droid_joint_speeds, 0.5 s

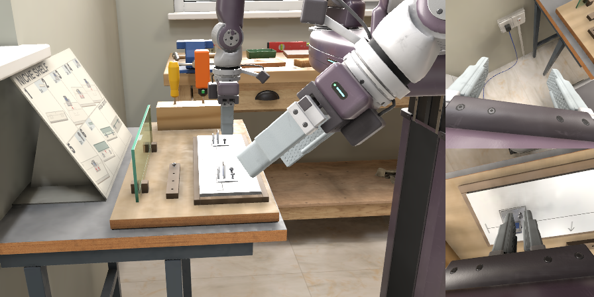R joints -9 19 59 97 -1 5 11, 337 -142 864, 1 0 -100, 1 100 0, 16. L joints 68 33 14 115 75 48 5, 342 452 1016, 67 -25 -69, -55 -80 -24, 94. Torso joints 778. Base. Camera 435 901 1190, -8 -94 -34, -100 9 -1

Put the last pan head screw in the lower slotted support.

[-0.19, 0.17, -0.21, -0.26, 0.00, 0.31, 0.19, 0.78, 0.00, 0.00, 0.00, 0.00, 0.00, 0.00, 0.00, 0.00, 0.000, 0.000, 0.000, 0.000]
